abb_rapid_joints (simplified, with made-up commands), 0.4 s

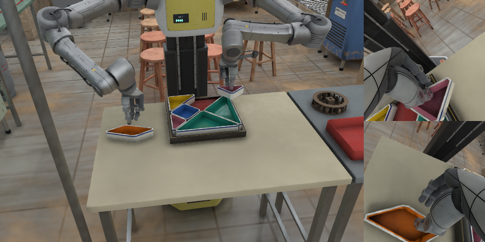R joints 61 66 -80 95 -76 79 58, 491 -296 67, 22 -10 -97, -90 37 -24, 32, tips 15 27 134, 25 75 135, 7 75 135, -10 44 71. L joints 58 45 -65 132 103 -97 -86, 382 120 104, 11 0 -99, 99 -7 11, 0, tips 17 -40 134, 25 -55 135, 7 -57 134, -12 -46 60. Torso joints 744. Base. Camera 1535 -213 746, -82 9 -56, 13 99 -4
T_ROB_R: MoveAbsJ [61.0,66.4,-79.7,94.6,-76.1,79.0,58.4], v10, fine, tool0;
T_ROB_R: g_MoveTo 32.1;
T_ROB_R: Set_thumb [14.6,26.5,134.1];
T_ROB_R: Set_index [25.3,74.9,135.2];
T_ROB_R: Set_middle [7.2,74.8,134.9];
T_ROB_R: Set_ring [-10.4,43.6,70.9];
T_ROB_L: MoveAbsJ [58.0,45.0,-64.5,131.6,102.9,-97.1,-86.3], v10, fine, tool0;
T_ROB_L: g_MoveTo 0.0;
T_ROB_L: Set_thumb [16.9,-40.3,133.8];
T_ROB_L: Set_index [25.5,-55.1,135.1];
T_ROB_L: Set_middle [6.9,-56.9,134.4];
T_ROB_L: Set_ring [-11.6,-46.3,60.1];
Set_torso [744.1];
Set_base [0.0,0.0,0.0];

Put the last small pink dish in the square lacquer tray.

T_ROB_R: Set_thumb [14.5,26.7,134.1];
T_ROB_R: Set_index [25.3,75.0,135.2];
T_ROB_R: Set_middle [7.2,74.9,134.9];
T_ROB_R: Set_ring [-10.4,43.6,71.0];
T_ROB_L: MoveAbsJ [62.6,29.5,-66.7,121.3,100.8,-95.6,-79.3], v300, fine, tool0;
T_ROB_L: Set_thumb [15.9,-53.3,129.8];
T_ROB_L: Set_index [23.5,-47.7,132.2];
T_ROB_L: Set_middle [6.5,-52.9,132.4];
Set_base [-0.1,0.0,0.0];
